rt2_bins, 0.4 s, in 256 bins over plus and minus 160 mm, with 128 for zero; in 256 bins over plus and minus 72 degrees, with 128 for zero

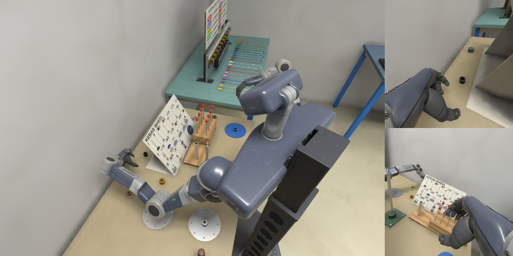R 332 -290 1083, 0 42 -91, 79 55 26, 50, tips 15 14 124, 21 80 125, 4 79 126, -12 80 122, -28 82 109. L 613 299 808, -13 -48 -87, -96 27 -1, 41, tips 15 -8 125, 15 -84 126, 6 -44 74, -10 -40 67, -22 -40 60. Base. Camera -149 499 1753, 54 -46 -71, -67 -74 -4

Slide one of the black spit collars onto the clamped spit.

0 128 127 128 128 128 128 123 128 128 128 128 128 128 128 128 128 128 128 128 128 128 128 150 101 113 128 128 128 171 128 128 128 128 129 128 128 129 128 128 128 128 128 129 128 128 128 128
